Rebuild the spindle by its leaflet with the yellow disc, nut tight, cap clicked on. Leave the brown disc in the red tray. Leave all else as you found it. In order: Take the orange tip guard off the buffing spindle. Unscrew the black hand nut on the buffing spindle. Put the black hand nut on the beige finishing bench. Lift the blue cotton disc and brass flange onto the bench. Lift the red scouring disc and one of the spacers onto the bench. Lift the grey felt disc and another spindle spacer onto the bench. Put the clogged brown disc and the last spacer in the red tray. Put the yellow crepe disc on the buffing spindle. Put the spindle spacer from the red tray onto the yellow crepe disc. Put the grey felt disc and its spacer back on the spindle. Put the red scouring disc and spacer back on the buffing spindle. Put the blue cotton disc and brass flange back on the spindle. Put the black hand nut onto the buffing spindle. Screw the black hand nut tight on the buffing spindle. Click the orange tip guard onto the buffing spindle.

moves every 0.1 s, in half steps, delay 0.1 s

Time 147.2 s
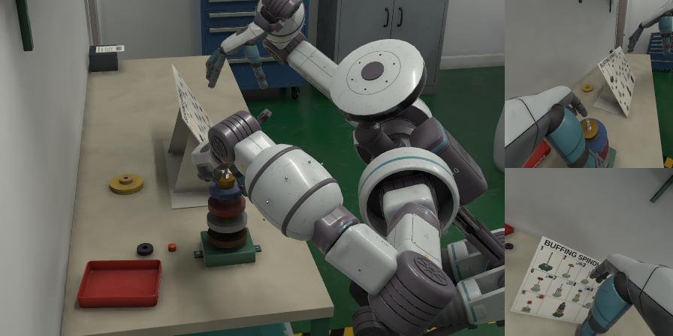C528 R494666693500600500400500509119t521486652i530630654m506630654e531670790 L488690591524591534582500443061t521498653i521387655m508446593e574685486

L500502500t500496500i500505500
Lt500496500i500505500
Lt500496500i500505500
Lt500496500i500505500
Lt500501500i500501500
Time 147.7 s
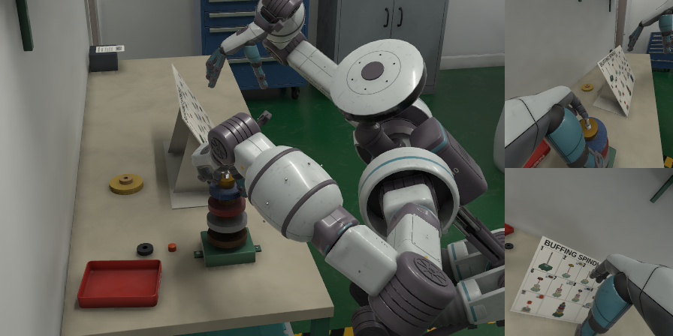C528 R494666693500600500400500509119t521486652i530630654m506630654e531670790 L488690591524591534582500442051t522491653i521395655m508446593e574685486

Lt500495500i500506500m500500499
Lt500488500i501513500m500501496
Lt501481499i502518499
Lm500500496
Lt501481499i502519499m500500496
L500496500m500500496
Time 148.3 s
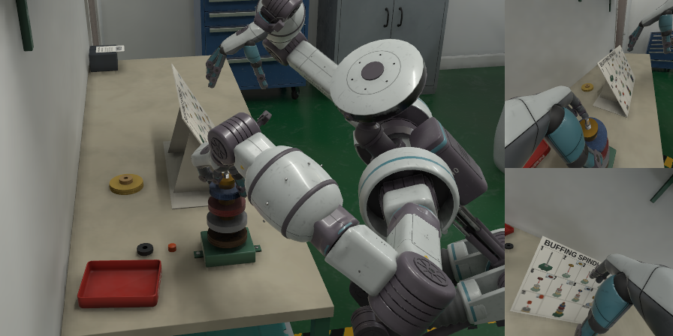C528 R494666693500600500400500509119t521486652i530630654m506630654e531670790 L488690591524591534582500442048t522490653i522397655m508446589e574685486

L500478500m500500496
L500454500m500500496
L500422500
L501404498m500500496
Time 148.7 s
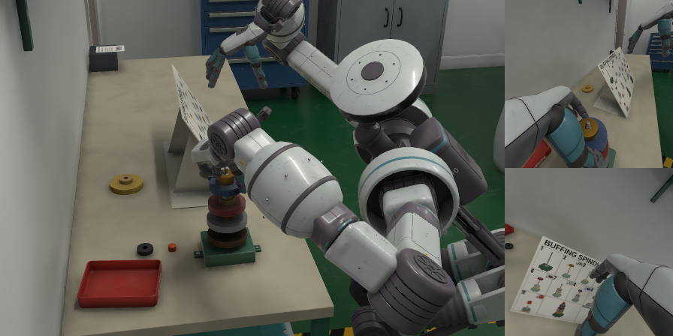C528 R494666693500600500400500509119t521486652i530630654m506630654e531670790 L488686591524591534582500443048t521490653i522397655m508446584e574683486

L500408487
L500430471e496482505
L498468441m500498498
L497504418
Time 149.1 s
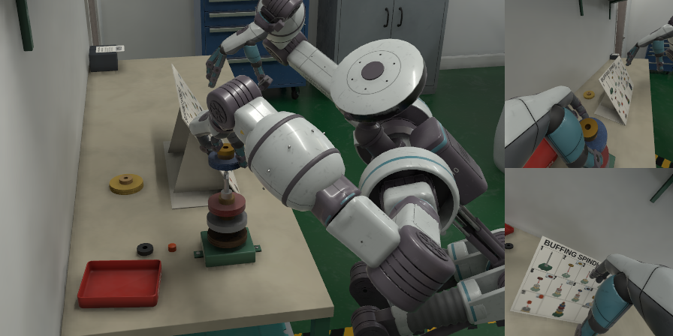C528 R494666694500600500400500509119t521486652i530630654m506630654e531669790 L488669588524591534582500442048t521490653i522397655m508446580e572674489

L492544412
L489572424
L483594439
L479602450
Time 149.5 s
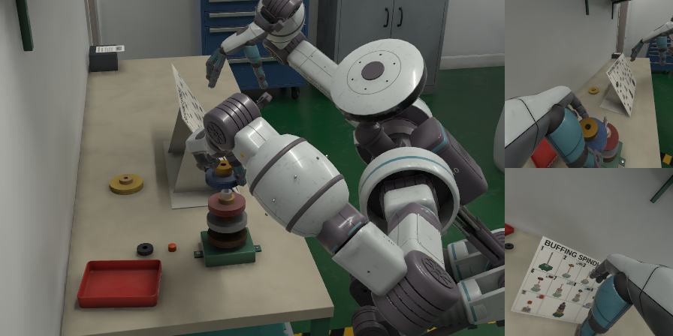C528 R494666693500600500400500509119t521486652i530630654m506630654e531670790 L487675572524591535582500443049t521490653i522397655m508444579e576686485

L478604460
L479604465
L480606467
L482608470
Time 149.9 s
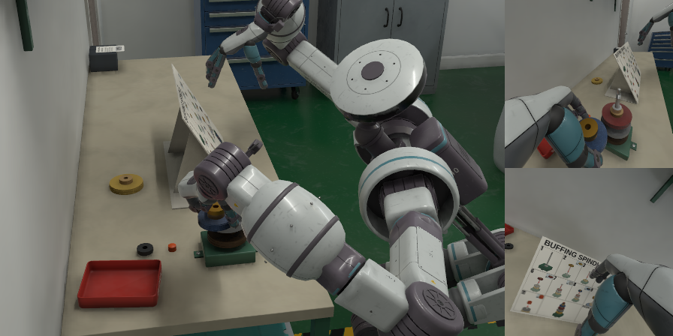C528 R494666693500600500400500509119t521486652i530630654m506630654e531669790 L483697563525590535582500443049t521490653i522397655m508444579e579701483

L481610472
L484608477
L489596482
L491582489499500502500
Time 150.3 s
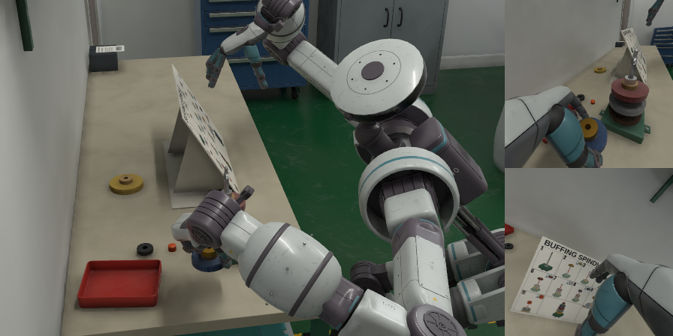C528 R494666693500600500400500509119t521486652i530630654m506630654e531669790 L480719557525590534582499442049t521490653i522397655m508444579e583713482

L495558494
L499538498t501486499i501514499
L501518498t500495500i500505500e506504500
L500508500t500501500i500499500
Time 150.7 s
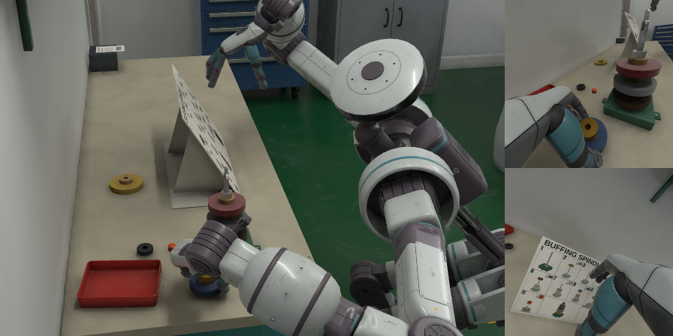C528 R494666693500600500400500509119t521486652i530630654m506630654e531669790 L479732556524591534582500442049t521490653i522397655m508444579e585719482

L500502500
Lt500501500i500499500
hold
Lt500503500i500498500
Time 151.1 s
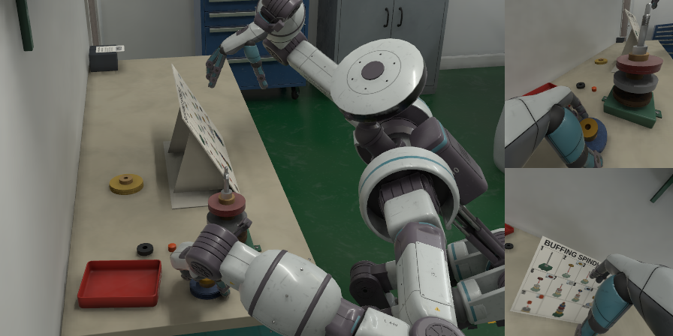C528 R494666693500600500400500509119t521486652i530630654m506630654e531669790 L479734555524591534582500442052t521492653i521394655m508444579e586719482

Lt500507500i500492500m500501504
Lt500507500i500491500m500502508
Lt500504500i500494500m500502509
Lm500500509
L500486500t500504500i500496500
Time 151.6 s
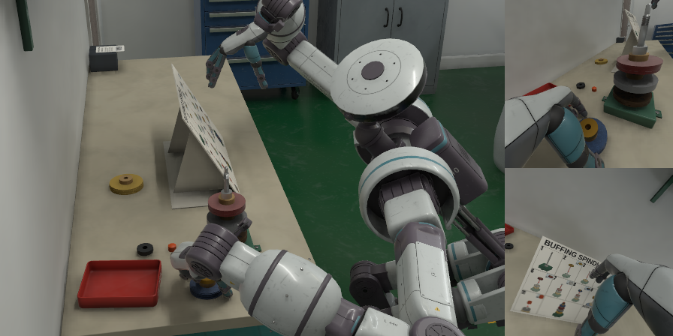C528 R494666693500600500400500509119t521486652i530630654m506630654e531669790 L479733555524591534582500442062t521499653i521386655m508446587e586719482

L499466502m500499504
L502440509m500500502
L505418518
L510404530m500500501
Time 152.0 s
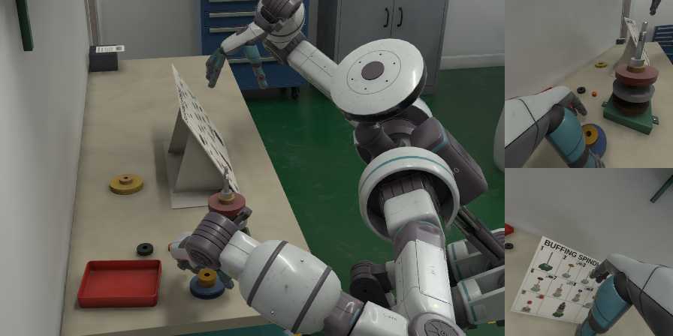C528 R494666693500600500400500509119t521486652i530630654m506630654e531669790 L479725556524591534582500443068t521503653i521382655m508446592e584716482

L513402541
L514408552
L515412556
L518418566
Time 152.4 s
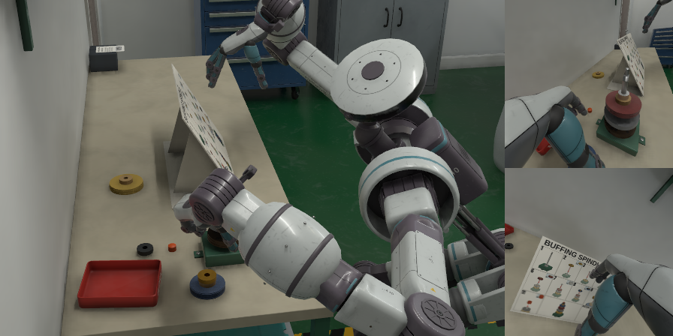C528 R494666693500600500400500509119t521486652i530630654m506630654e531669790 L481706565524591534582500442068t521503653i521382655m508445593e580705482

L522428573
L524450582
L524478588
L522510575
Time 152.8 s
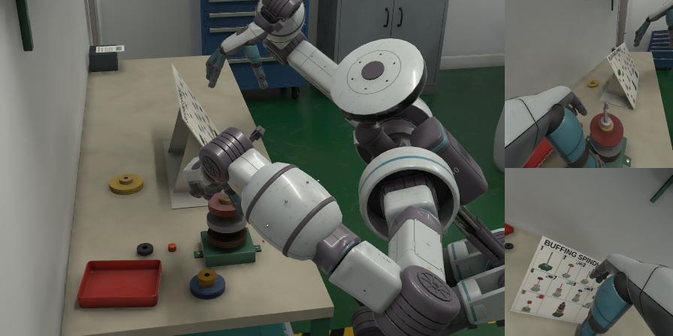C528 R494666694500600500400500509119t521486652i530630654m506630654e531669790 L485693581524591534582500442068t521503653i521382655m508445593e576691484

L516532553
L507540525
L502536509i500499500
L500524500t500496500i500503500
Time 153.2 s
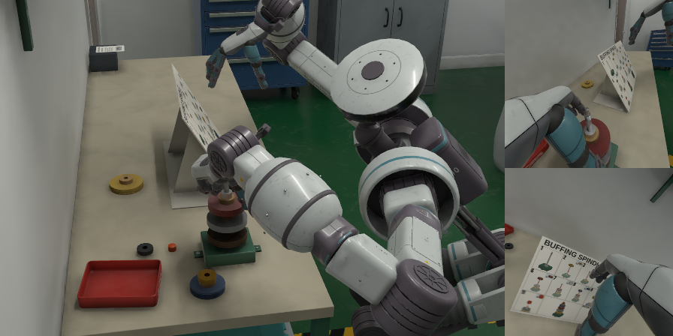C528 R494666693500600500400500509119t521486652i530630654m506630654e531669790 L488698590524591534582500442068t521503653i521382655m508445593e575688485

hold
L500504500t500496500
Lt500496500i500503500
Lt500496500i500503500
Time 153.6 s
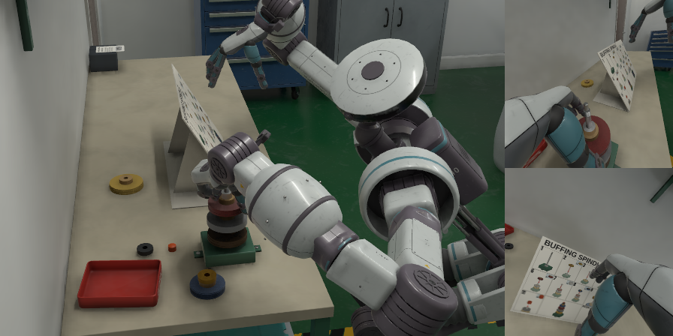C528 R494666693500600500400500509119t521486652i530630654m506630654e531669790 L488701590524591534582500442062t521498653i521385655m508445593e575691484

Lt500496500i500503500
Lt500501500i500503500
Li500503500
Li500503500
Li500503500
Li500504500
Lt500499500i500501500
Lt500491500i500507500m500500498
Lt500484500i501513500m500501496
Lt501482500i502517500
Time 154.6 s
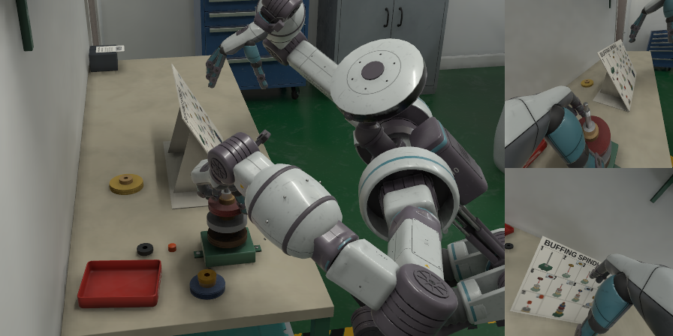C528 R494666693500600500400500509119t521486652i530630654m506630654e531669790 L488701590524591534582500442058t521497653i521392655m508445593e575691484

Lt501481500i502519499m500500496
Lm500500496
Lm500500496
Lm500500496
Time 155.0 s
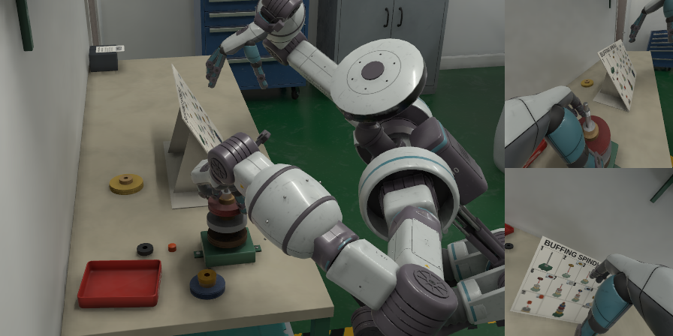C528 R494666693500600500400500509119t521486652i530630654m506630654e531669790 L488701590524591534582500442055t521495653i522393655m508446587e575691484

hold
L500498500m500500496
L500484500
L500462500m500500497
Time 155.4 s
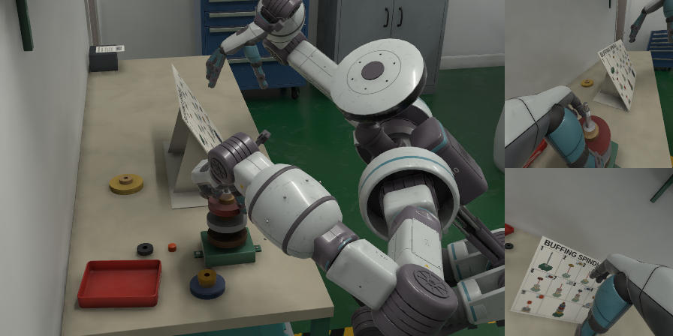C528 R494666693500600500400500509119t521486652i530630654m506630654e531669790 L488701590524591534582500442055t521495653i521393655m508446583e575691484

L500432500m500499498e490468507
L500406500
L500392500
L500386500
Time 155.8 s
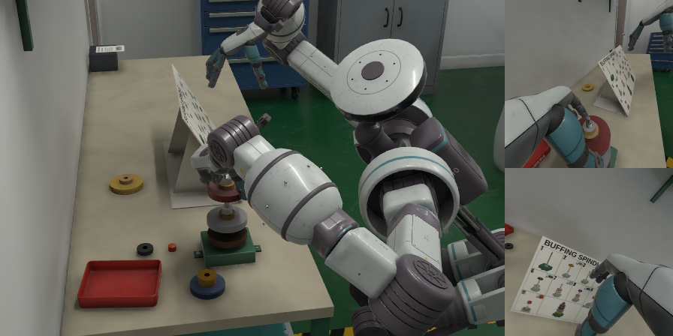C528 R494666693500600500400500509119t521486652i530630654m506630654e531670790 L488689590524591534582500442055t521495653i521393655m508445580e574685486

L509404490m500499499
L517428476
L534466454
L547498432
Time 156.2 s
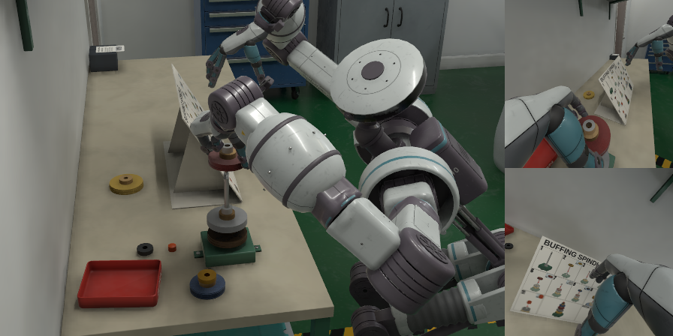C528 R494666694500600500400500509119t521486652i530630654m506630654e531669790 L489669588524591534582500442056t521495653i521393655m508444579e573675488

L553536426
L549566433
L541590445
L534600454
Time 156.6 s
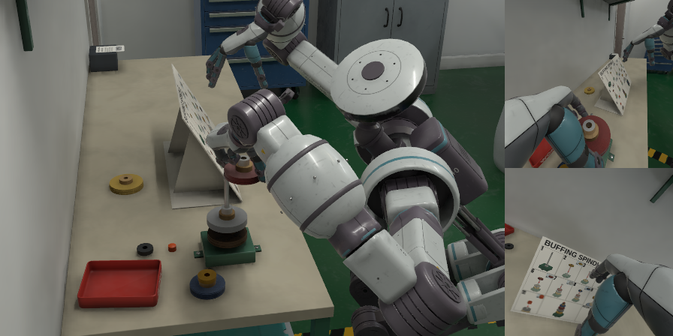C528 R494666693500600500400500509119t521486652i530630654m506630654e531670790 L499674575523591535582501443056t521495653i521393655m508444579e579692483

L530606461
L527608466e530620503
L523608471
L520608473
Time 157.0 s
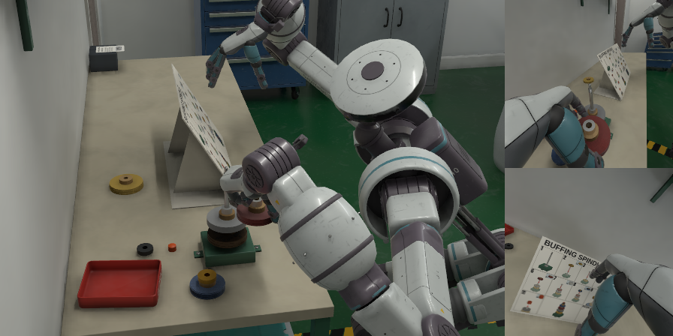C528 R494666693500600500400500509119t521486652i530630654m506630654e531670790 L506695567524591535582501443056t521495653i521393655m508444579e585719482

L517610478
L514612481
L510602486
L507586492
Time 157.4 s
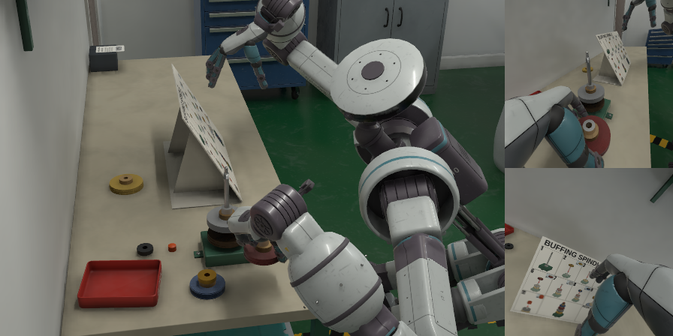C528 R494666693500600500400500509119t521486652i530630654m506630654e531669790 L510718562524590535582500443056t521495653i521393655m508444579e593742486

L503564497
L500544500t501483500i501516500
L500524500t500492500i500507500
L500510500t500501500i500499500
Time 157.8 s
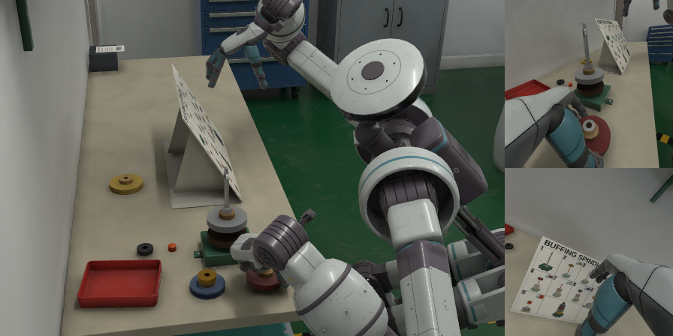C528 R494666693500600500400500509119t521486652i530630654m506630654e531669790 L511732561524591535582500443056t521495653i521393655m508444579e598754490

hold
Lt500501500
Li501500500
Lt500501500i500498500
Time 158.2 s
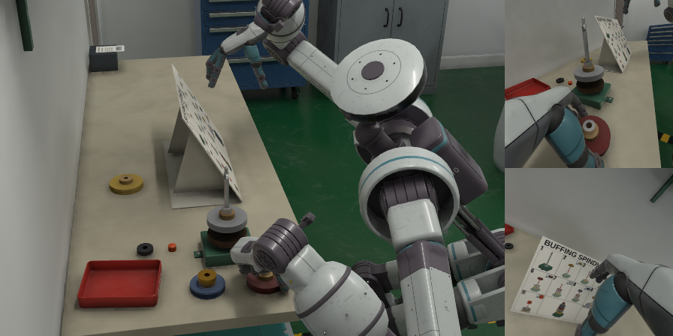C528 R494666693500600500400500509119t521486652i530630654m506630654e531669790 L511733561524591534582500443059t521497653i521391655m508444579e599754490

Lt500505500i500493500m500501502
Lt500508500i500490500m500501507
Lt500505500i500493500
Lt500501500m500500507
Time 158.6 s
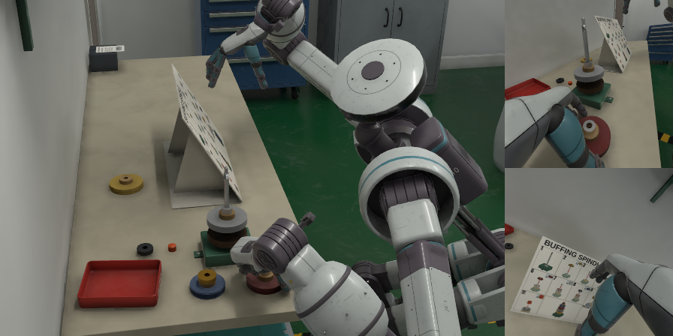C528 R494666693500600500400500509119t521486652i530630654m506630654e531669790 L511733561524591534582500443067t521502653i521384655m508445581e599754490

L500496500t500501500i500498500m500500507
L500478500t501500500m500500506
L498454501m500500504
L493426504m500500502
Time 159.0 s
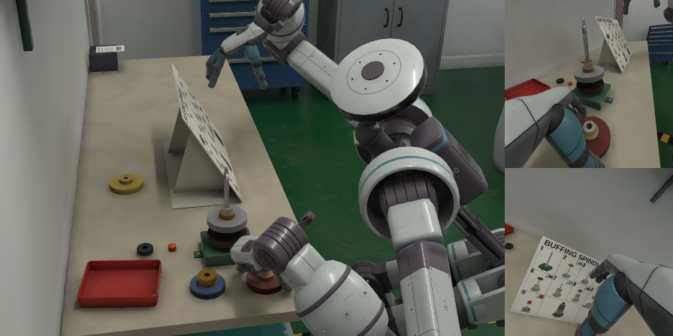C528 R494666693500600500400500509119t521486652i530630654m506630654e531669790 L511732561524591535582500443071t521505653i521380655m508445591e598753490

L485408508
L473402515
L460406524
L448416535
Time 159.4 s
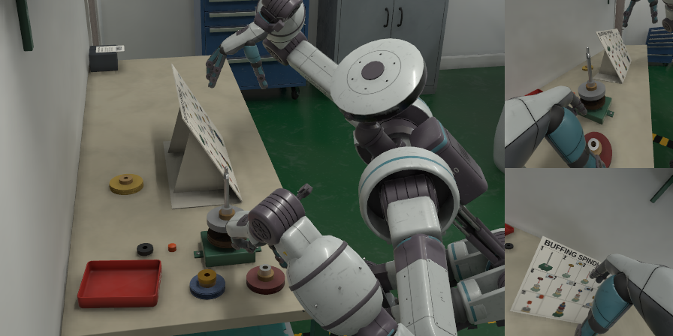C528 R494666693500600500400500509119t521486652i530630654m506630654e531669790 L507715562524591534582500442071t522504653i521379655m508445592e590738485

L442432550
L443454567
L447480582
L455506591502498501500
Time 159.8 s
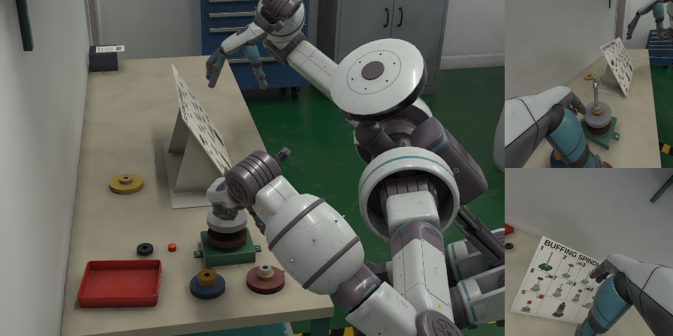C528 R494666693500600500400500509119t521486652i530630654m506630654e531669790 L496700572525591534582499442071t522504653i521380655m508445592e582711482

L464530587
L477546566
L486552540
L496546515
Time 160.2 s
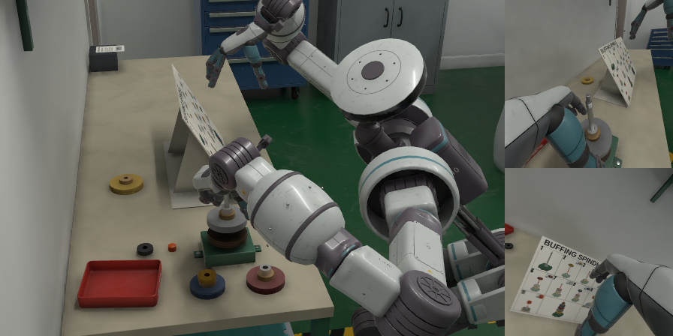C528 R494666694500600500400500509119t521486652i530630654m506630654e531669790 L488704588525591533582499442071t522504653i521380655m508445592e577693484

L499534504t500497500i500503500
L500518500t500495500i500505500
L500508500t500495500i500505500
Lt499495500i500505500
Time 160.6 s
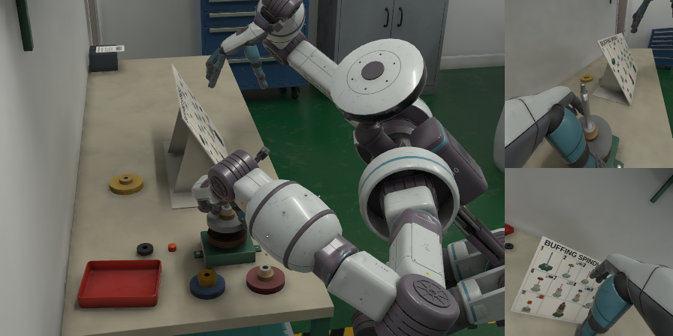C528 R494666693500600500400500509119t521486652i530630654m506630654e531669790 L488711590524591535582500443067t522501653i521383655m508445592e577695483

Lt499501500i500505500
Lt499499500i500501500
Lt500491501i500507501m500500499
Lt501483501i501513501m500501496
